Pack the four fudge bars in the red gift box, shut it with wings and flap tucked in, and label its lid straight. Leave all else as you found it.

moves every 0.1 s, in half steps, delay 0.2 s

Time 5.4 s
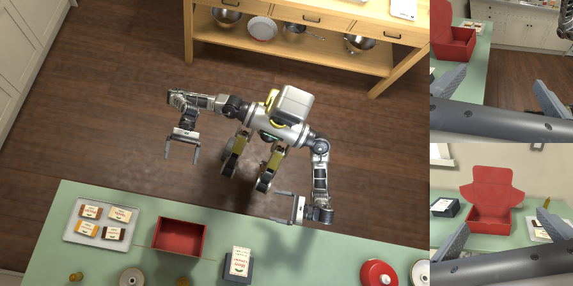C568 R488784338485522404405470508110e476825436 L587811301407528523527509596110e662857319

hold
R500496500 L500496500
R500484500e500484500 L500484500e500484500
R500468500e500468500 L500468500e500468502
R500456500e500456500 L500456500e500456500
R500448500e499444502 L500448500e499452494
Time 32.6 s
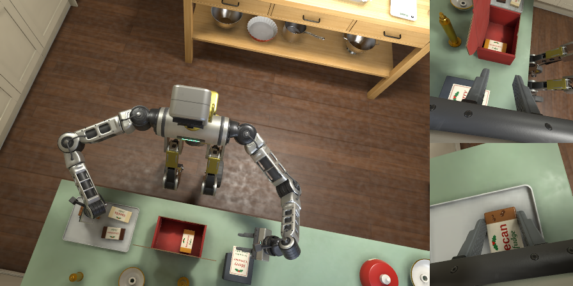C568 R376853298447585509517500599051e376788357 L548798263431571512517500599040e603797315

R500500500500500500497
hold
R500500500500500500497
hold
R500500500500500500497
R500498500
R500486500500500500497
R500466500
R508438498500496498500e497472503
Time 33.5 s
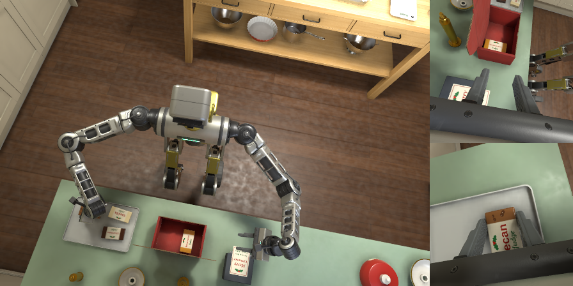C568 R376853298447585509517500599049e376788357 L548798263431571512517500599040e603797315

R523420493500492498500e499472502
R548428485500482500497e504482489
R571450477500472502500e510486473
R582470472500466500500e515490466
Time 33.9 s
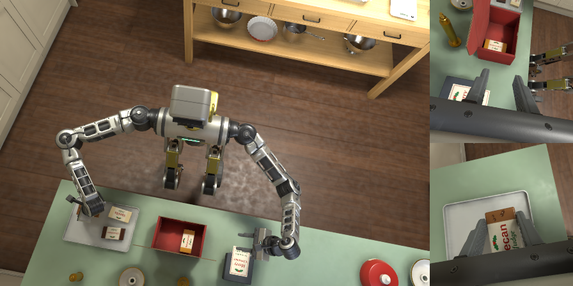C568 R380838297448585506512500599049e376784358 L548797263431571512517500599040e603797315

R586482471500466500500e519494460
R588488473500466500500e523494458
R588488473500464500500e526496455
R588488473500464500500e530496454
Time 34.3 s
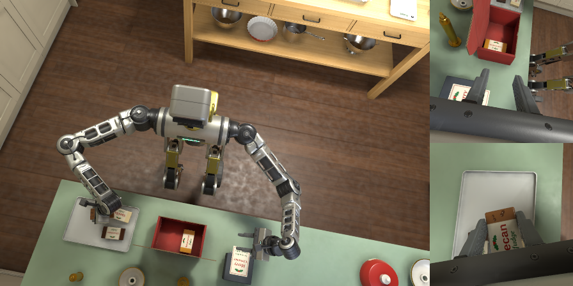C568 R398832291447585493486500599049e379781351 L548798263431571512517500599040e603797315

R588488473500466500500e532494453
R588488471500466500500e535488455
R588488473500464498500e537492456
R588488473500464498500e539496458
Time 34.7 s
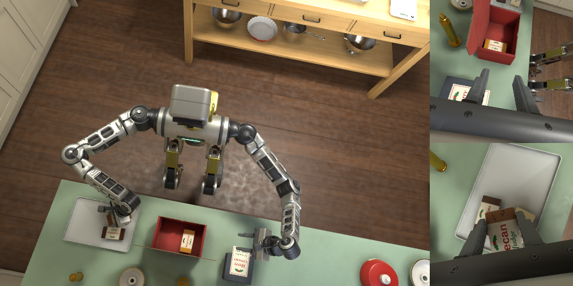C568 R420829284452585477457500590049e388779338 L548798263431571512517500599040e603797315

R588488473500464500500e545490456
R586492473500466500500
R584492472500466498500
R577496471500464498500
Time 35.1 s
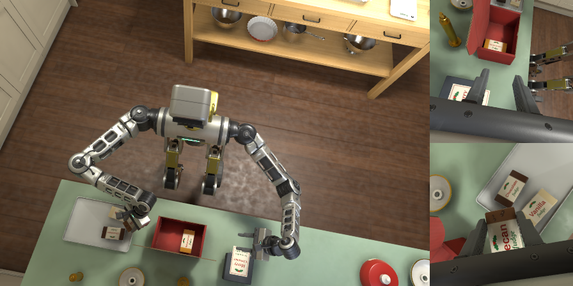C568 R438827279459585466437500577049e394778330 L548798263431571512517500599040e603797315

R576500472500464500500
R571502471500466500500
R569504471500466500500
R565508470500464500500
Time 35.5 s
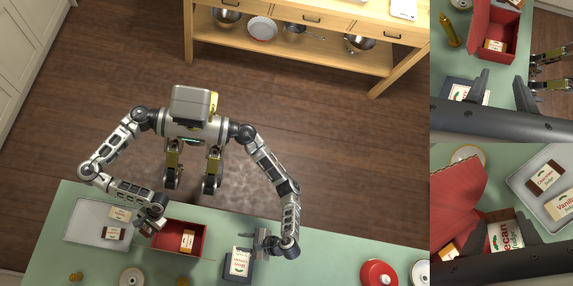C568 R455827273469585457418500557049e404778323 L548798263431571512517500599040e603797315

R563510471500464498500
R561510473500466498500
R558508474500468500500
R545506481500476500500
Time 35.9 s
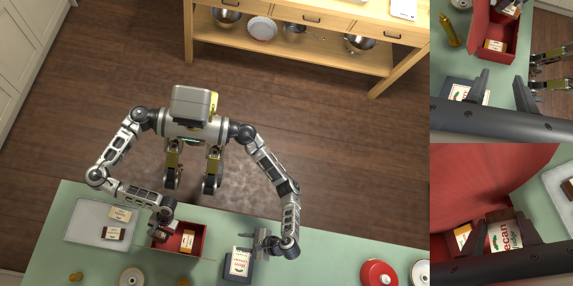C568 R469829266482585450406500534049e411779319 L548798263431571512517500599040e603797315

R528504489500484500500e511494495
R511502495
R503498497
R500498500500500498500
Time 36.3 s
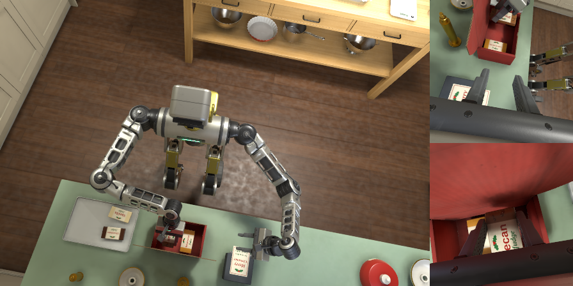C568 R478830262490585448402499518049e416779316 L548798263431571512517500599040e603797315

hold
hold
R500512498
R500528498
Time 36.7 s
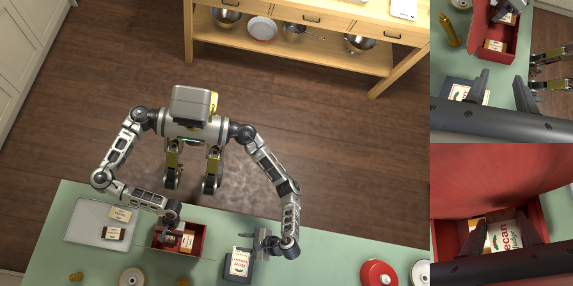C568 R478830262491585448402500517049e416779317 L548798263431571512517500599040e603797315

R499552496
R499572496
R499576496
R499570496
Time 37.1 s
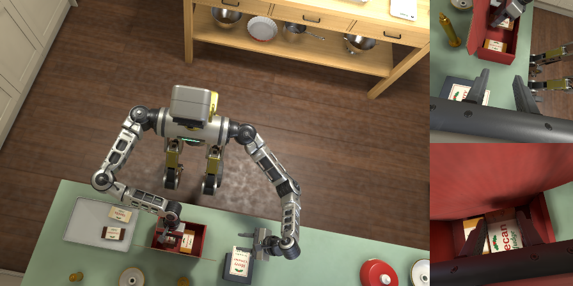C568 R478841261491585448402500518049e416785316 L548798263431571512517500599040e603797315

R500552498
R502532500
R500514502
R500504502
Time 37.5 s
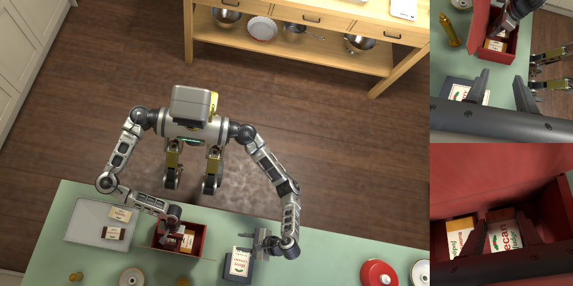C568 R478853261491585448402500518049e418791316 L548798263431571512517500599040e603797315

hold
hold
R500500500500500500512
hold
hold
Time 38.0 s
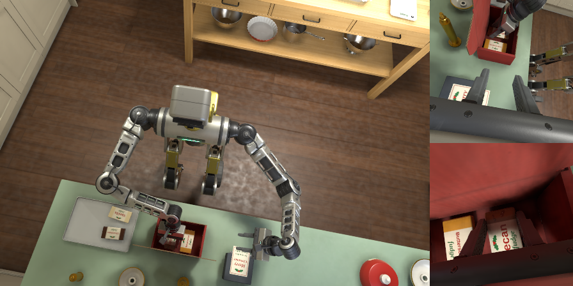C568 R478853261491585448402500518057e418792316 L548798263431571512517500599040e603797315

hold
R500492500
R500476502
R501448504
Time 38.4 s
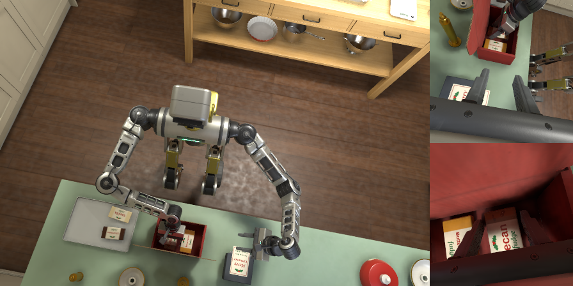C568 R478853261491585448402500518061e418791316 L548798263431571512517500599040e603797315

R499420506e492456500
R496404509500498500500e488444501
R489402513500492500500
R476424518500482500505
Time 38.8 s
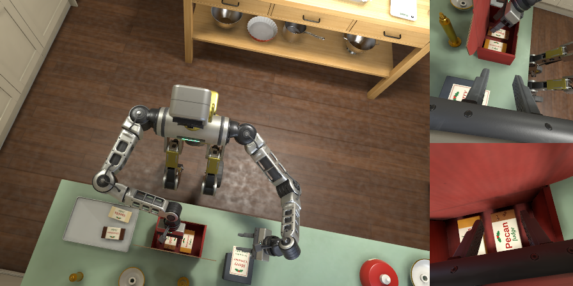C568 R478839262491585448401500517061e416786316 L548798263431571512517500599040e603797315

R458460522498472500500
R448488525498466499500
R448498525500464498500
R448500523500464498504
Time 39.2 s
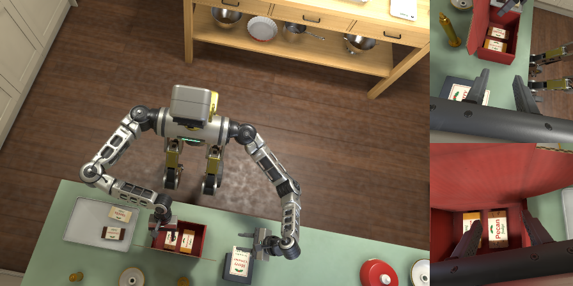C568 R470826267502584446400501497066e402778324 L548798263431571512517500599040e603797315

R447500521500464498500
R449502520498462499500
R452504515498462499500
R453508511500464500500
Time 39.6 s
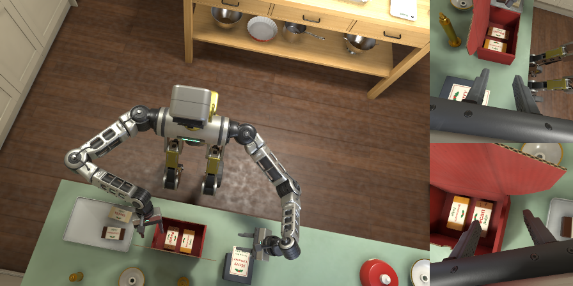C568 R459826272516584447404502473070e390779335 L548798263431571512517500599040e603797315

R454510507500464500500
R455512502498462499500e473504543
R457514500498462499500
R461516499498464499500
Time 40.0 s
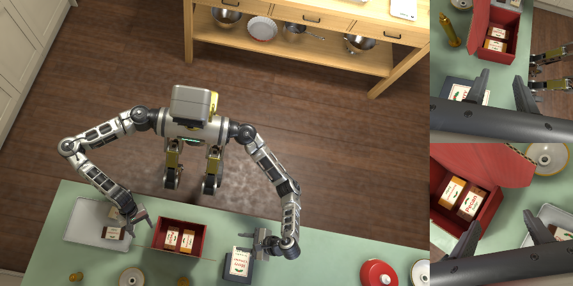C568 R449827274531583453415502447070e381782348 L548798263431571512517500599040e603797315

R460516497498464499500
R458518498498462500500
R458516498498462500500
R460516497498462499500
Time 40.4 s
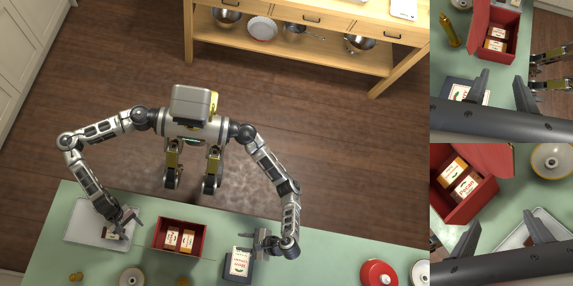C568 R440831274544582462433502426070e377783355 L548798263431571512517500599040e603797315

R458516498498462499500
R459516499498462499500
R459516499498464499500
R458518498498464500500
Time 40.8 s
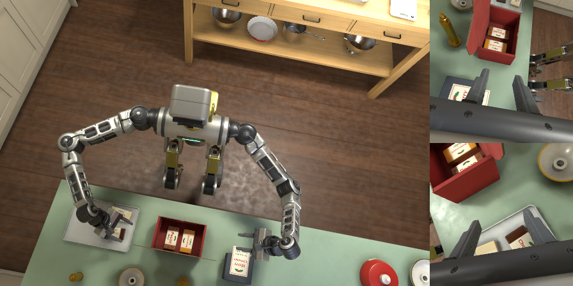C568 R431834273554581476457502410070e377786355 L548798263431571512517500599040e603797315

R458516498498464500500
R465512498498470500500
R475510500498478500500
R488506501498488500500
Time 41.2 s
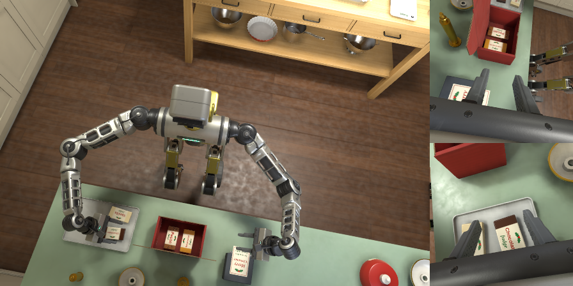C568 R421838273559580490482501402070e380789350 L548798263431571512517500599040e603797315

R494502501500496500500
hold
hold
hold
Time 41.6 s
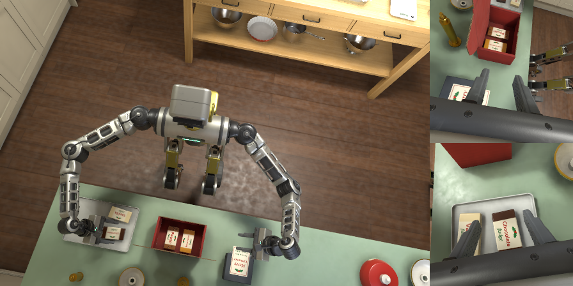C568 R419839273560580494490500400070e381790348 L548798263431571512517500599040e603797315

R504514499
R510528498500500500497
R512546499
R512556499
R508550500
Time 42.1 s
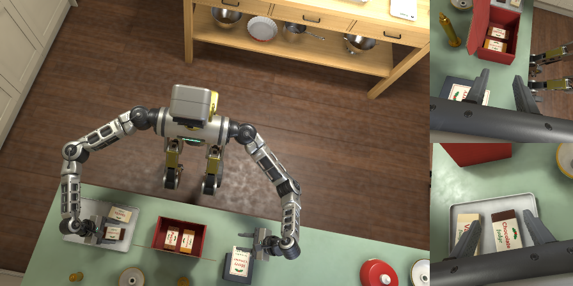C568 R420843273560580494490500400070e382792347 L548798263431571512517500599040e603797315

R504534501
R500516500
hold
R500500500
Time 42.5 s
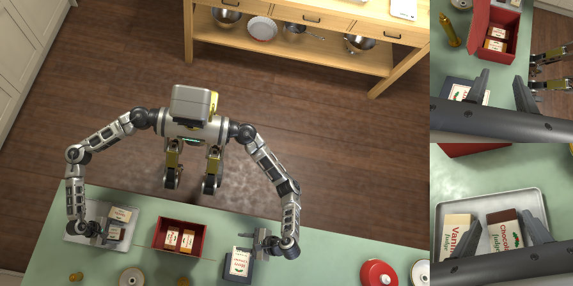C568 R422852273560580494490500400067e383795347 L548798263431571512517500599040e603797315

R500500500500500500497
hold
R500500500500500500497
hold
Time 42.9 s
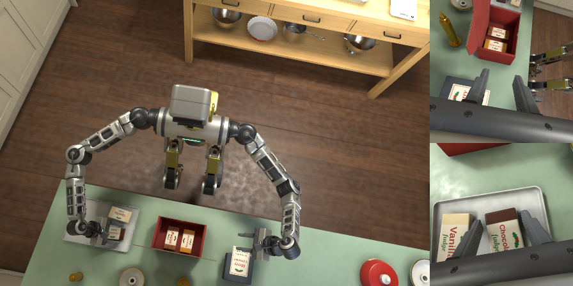C568 R422853273560580494490500400064e383795346 L548798263431571512517500599040e603797315

R500500500500500500497
hold
R500500500500500500497
hold
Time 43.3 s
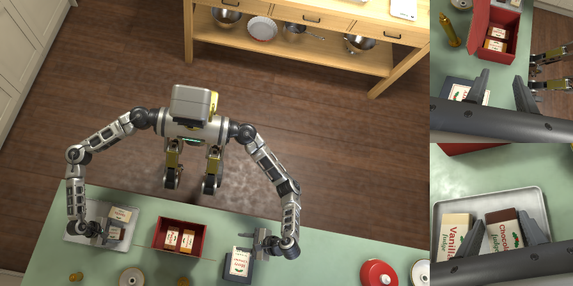C568 R422853273560580494490500400058e383795346 L548798263431571512517500599040e603797315

R500500500500500500497
hold
R500500500500500500497
hold
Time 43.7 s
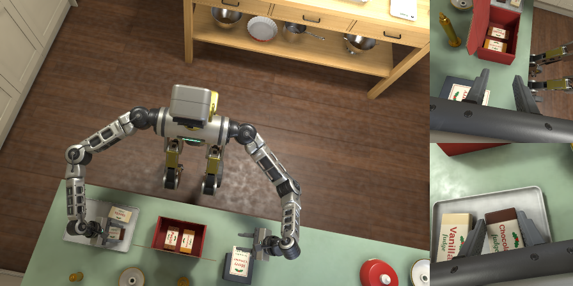C568 R422853273560580494490500400052e383795346 L548798263431571512517500599040e603797315

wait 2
R500484500e496486501
R500462500
R506432501500506500497
R515414501500512500500
R525428500500522500500
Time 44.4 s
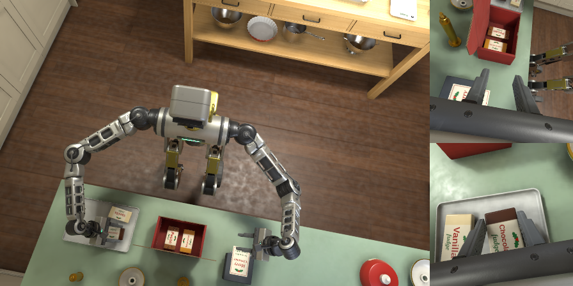C568 R421849273560580494490500400052e382793347 L548798263431571512517500599040e603797315

R535454500500532500500
R539474501500536500500
R539484501500536500500
R539486501500536500500
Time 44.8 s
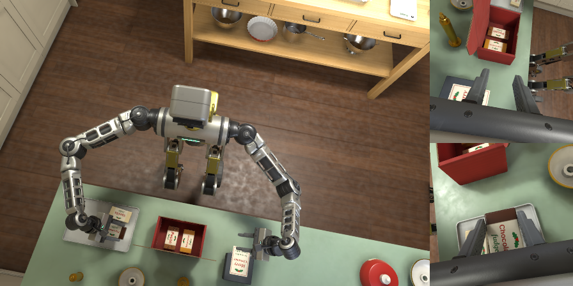C568 R428833273557580482470500404052e378787353 L548798263431571512517500599040e603797315

R539488501500536500500
R537488501500538500500
R538488503500538500500
R538486503500536498500
